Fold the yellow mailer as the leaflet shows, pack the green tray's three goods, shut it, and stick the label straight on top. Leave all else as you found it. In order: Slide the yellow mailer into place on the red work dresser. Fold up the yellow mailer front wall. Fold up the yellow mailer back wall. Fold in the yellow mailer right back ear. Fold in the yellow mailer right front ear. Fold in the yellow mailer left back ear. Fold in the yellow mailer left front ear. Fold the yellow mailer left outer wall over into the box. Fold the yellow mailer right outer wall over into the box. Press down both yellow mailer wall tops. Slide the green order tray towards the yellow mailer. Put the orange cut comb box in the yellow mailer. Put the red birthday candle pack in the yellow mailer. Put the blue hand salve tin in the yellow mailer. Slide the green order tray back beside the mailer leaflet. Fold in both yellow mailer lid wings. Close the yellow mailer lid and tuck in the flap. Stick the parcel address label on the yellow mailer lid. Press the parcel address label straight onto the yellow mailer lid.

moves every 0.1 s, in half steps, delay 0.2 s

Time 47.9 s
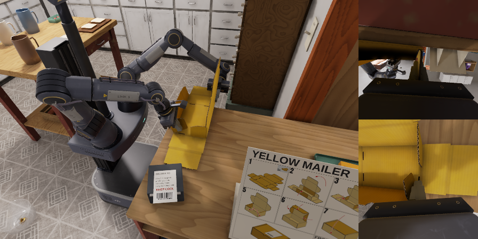C545 R493672406534594508490512401000e404591375 L535669449472515405596502472003e487618520

R483512536500504512500
R485508522499508508500
R488506515500506504500
hold
hold
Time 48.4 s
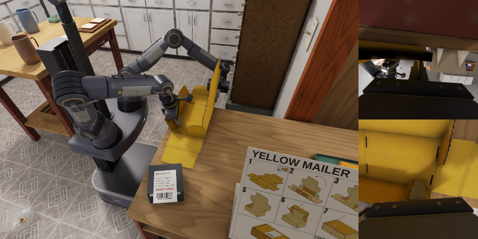C545 R492674417522597509493510401000e413592376 L535669448472516405596502472003e487618520

hold
hold
R513466496494510497500
R523430493489520493500
R515400492484524480500
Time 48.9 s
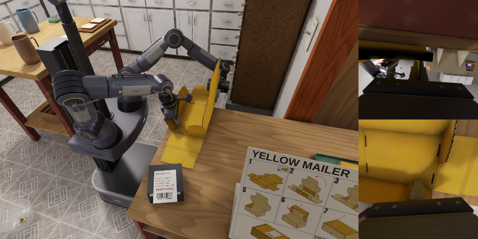C545 R491674418521597508491510401000e414592376 L535669448472516405596502472003e487618520

R495392489480524467540
R476416483481520461540
R467458476485512462540
R466492469488506464540
R470514468492502469533
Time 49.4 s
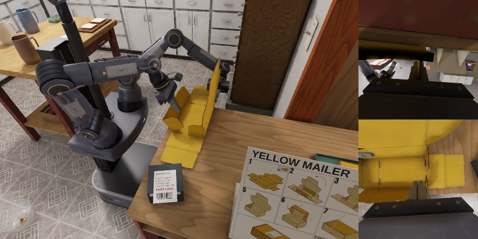C545 R491652414544589488473500404010e401587382 L535669449472516405596502472003e487618520

R488534470495500479500
R505546476496500485500
R526554483
R538560487
R540558487
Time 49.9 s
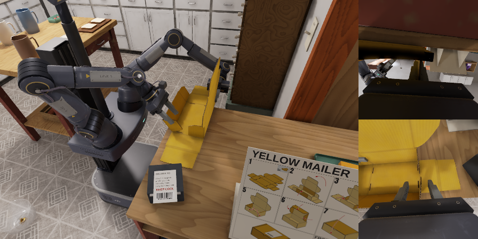C545 R488659407562577482472500404051e387586384 L535669449472516405596502472003e487618520

R538554489
R529540492
R521528493
R521516493
R523512491e530510488
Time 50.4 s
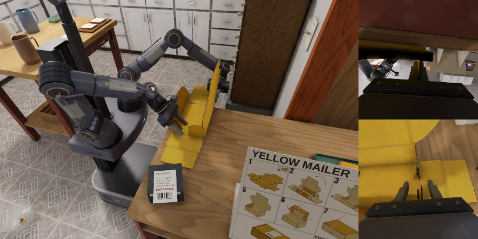C545 R498673404561577482472500404051e403588381 L535669448472516405596502472003e487618520

R528512489
R530512490
R528512489
R525510491
R519508492
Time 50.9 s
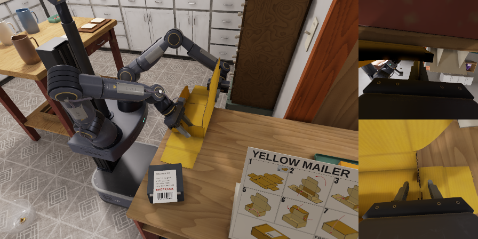C545 R505674402560578483472501404051e409590379 L535669448472516405596502472003e487618520

R513506496499500496460
R504502497499500496460
R500500498499500496460
hold
R498502500498500498461
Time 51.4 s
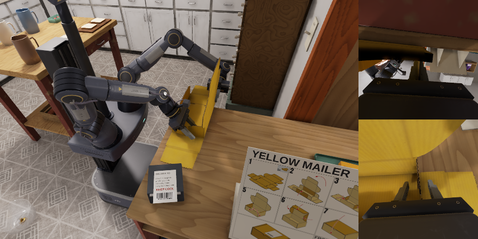C545 R509675401561577483472501404047e413591378 L535669448472516405596502472003e487618520

hold
hold
hold
R498502502
hold
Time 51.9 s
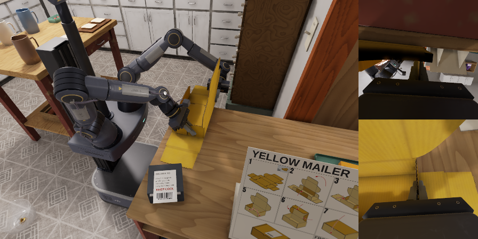C545 R509675401561577482472500404003e413591378 L535669448472516405596502472003e487618520

hold
hold
L498502500498500500519
hold
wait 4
L501496508
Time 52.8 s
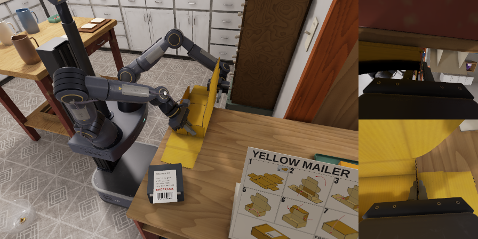C545 R509675401561577482472500404003e413591378 L535669448472516405596502472022e487618520

L505492525
L512488548504502497500
L520484569511502493500
L524482580524502489500
L524482582536504482500
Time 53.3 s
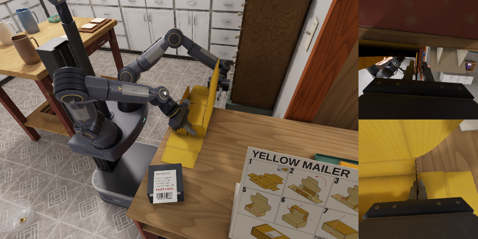C545 R509675401561577482472500404003e413591379 L537668454471517406596501471022e487618522

L522484565538510470478
L521492543528518455500
L518500518514530439500
L514506502501540430500
L513510494495546425500
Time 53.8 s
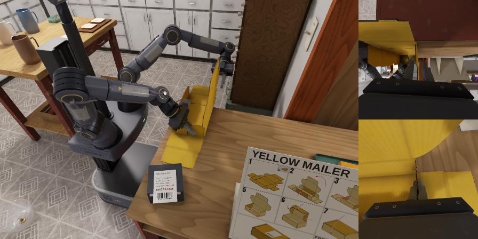C545 R509675401561577482472500404003e413591378 L543664471473546416592488463022e484614523

L513510492495546425500
L513508490495546425500
L513508490494548423500e493490491
L513510490494548423500
L513510492495546425500
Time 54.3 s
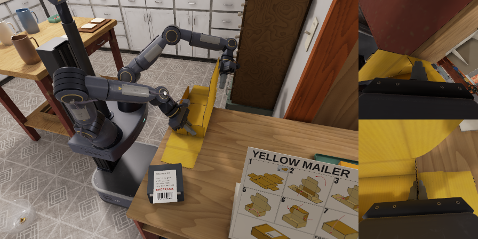C545 R509675401561577482472500404003e413591378 L547667471478562425546439436000e484613521

L507512489495544429500
L500514482495534443500
L491518473497524459500
L480520465499512478500
L468520468500504488500
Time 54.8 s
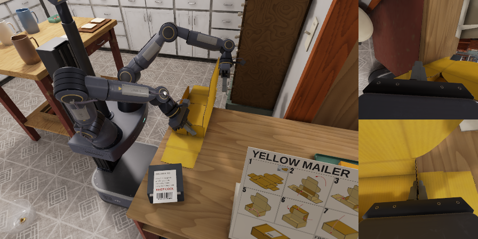C545 R509675401561577482472500404003e413591378 L550670467491568428474428435000e480610522

L457516487499500492500
L451510502501498490500
L446506509507496489500
L439504502516494486500
L440504493522492483500
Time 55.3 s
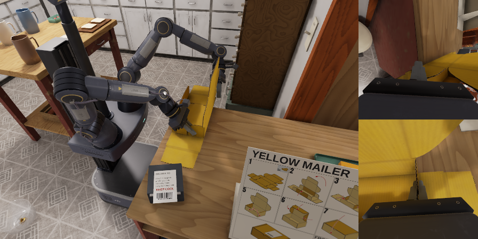C545 R509675401561577482472500404003e413591378 L542675462498569428461433437000e474604524

L442502479531490482500
L450502467534488484500
L459500457538486485500
L470500448540486485500
L485498444536486486500
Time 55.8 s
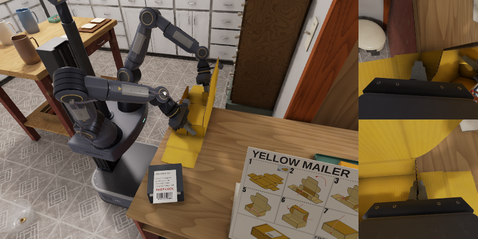C545 R509675401562577483473500404003e413591378 L528676459514582445458454421000e457591522

L497496441532486488500
L510496449526488489500
L519498458519492492500
L517500474510496497500
L509500489504498499500
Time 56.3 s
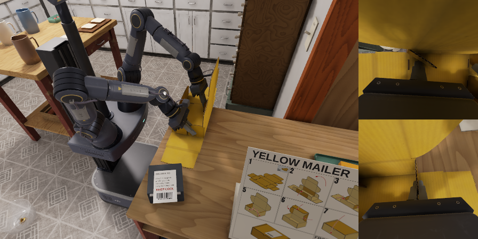C545 R509675401562577482472500404003e413591378 L525676445529592474465485407000e451588503

L502498498
hold
R498502500500500500500
hold
hold
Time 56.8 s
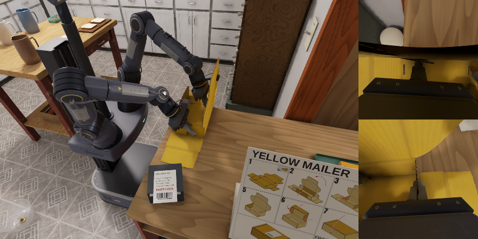C545 R509675401562577482472500404003e413591379 L527676442531593480467491406000e452589497

hold
L502498496
L505498495502500500500
L486496500504500502500
L460494511503500506500
L432490528505500511500
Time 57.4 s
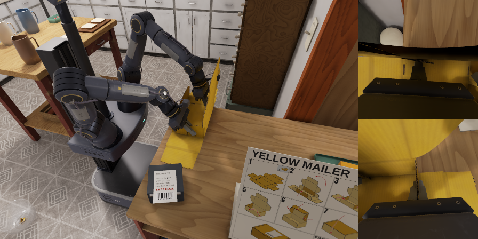C545 R509675401561577482471500404003e413591379 L528676441531593480467491406000e453589496

L420486544504500515500
L441488571504500515500
L476494596504498513500
L501498617505500511500
L511500620503500508500
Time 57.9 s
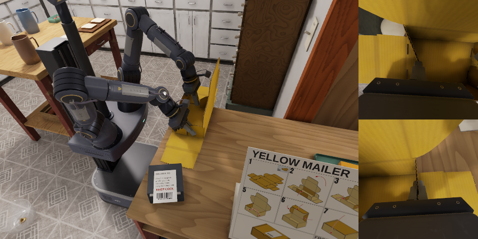C545 R509675401562577482472500404003e413591378 L514674450522596484468491406000e445585505

L499500617503500508500
L479502602503500508500
L447504572503500508500
L426504543503500506500
L433504506
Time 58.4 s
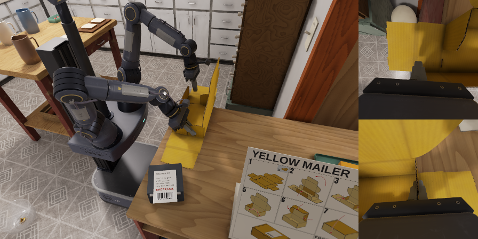C545 R509675401562577482472500404003e413591378 L512674480514598486469491405000e441585521

L457504474502500502500
L482502453
L498502449500500502500
L521502458498500502500
L540504469496500503500
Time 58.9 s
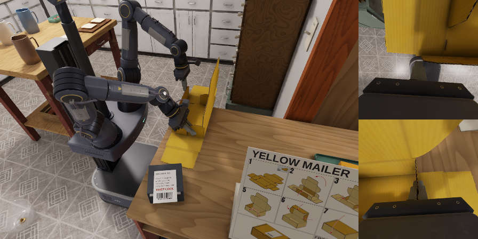C545 R509675401562577482472500404003e413591378 L500675480511599488469492405000e434584527

L548504470493500505500e540504453
L543504463491502507500
L534504452493506507500
L523504444497510508500
L507502440499518506500
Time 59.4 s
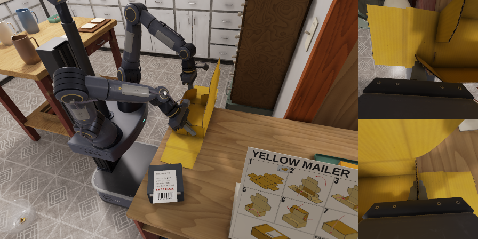C545 R509675401561577481471500404003e414591379 L509676470506598483469486406000e444585516

L495500441500524504500
L481500445502526502500
L468500452502522502500
L464498465504510502500
L463498477506498503500
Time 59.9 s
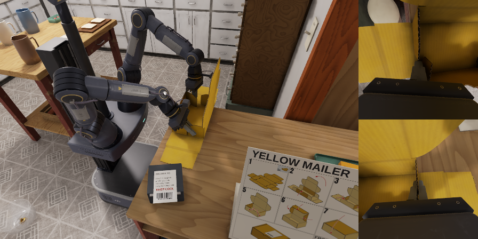C545 R509675401561577482472500404003e413591379 L510677455498598483454484413000e452588506

R498502502 L471498488506492501500
L481498494504492500500
L488498497
hold
L498500502
